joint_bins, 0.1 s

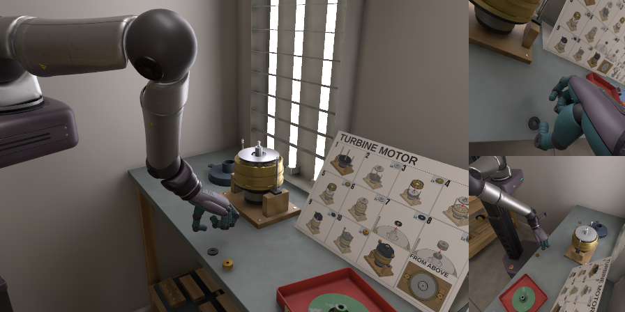R joints 74 88 34 115 13 -55 -51, 389 -215 56, 1 1 -100, 74 -67 0, 25, tips 16 19 106, 16 75 107, 7 44 74, -10 40 66, -21 39 59. Torso joints 903. Base. Camera -192 -754 572, 72 59 -37, 63 -78 -1

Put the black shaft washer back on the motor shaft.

128 128 127 128 127 128 129 67 128 128 128 128 128 128 128 128 128 128 128 128 128 128 129 128 128 128 128
